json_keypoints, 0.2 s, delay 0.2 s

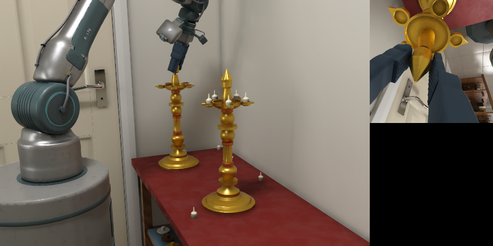R 507 360 366, -26 23 -94, -65 -76 0, 29. Base. Camera -44 -1100 520, 36 90 -22, 92 -38 -3
{"arm": {"points": [539.3, 332.5, 478.8, 523.4, 378.5, 366.4, 491.6, 340.9, 366.2]}, "base": [0.0, 0.0, 0.000]}

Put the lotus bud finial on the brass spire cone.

{"arm": {"points": [540.5, 331.7, 477.4, 521.6, 374.1, 365.0, 496.0, 343.8, 364.9]}, "base": [0.2, 0.0, 0.000]}
